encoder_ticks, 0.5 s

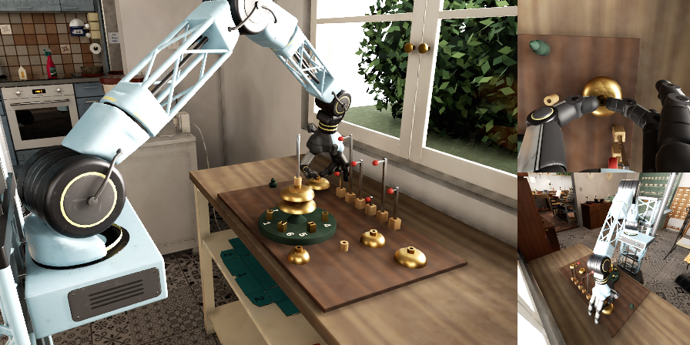R joints -18 48 0 79 18 47 12, 822 318 61, 3 25 -97, 99 -10 1, 10, tips 0 -20 159, 30 97 176, 0 13 161, -30 95 176. Torso joints 421. Base. Camera 41 -703 529, 45 83 -33, 88 -48 -2
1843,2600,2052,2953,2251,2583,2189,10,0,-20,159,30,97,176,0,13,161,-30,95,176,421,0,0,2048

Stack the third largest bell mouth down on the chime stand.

1816,2503,2030,3009,2232,2625,2242,0,0,-11,153,30,97,176,0,-1,153,-30,96,176,421,0,0,2048
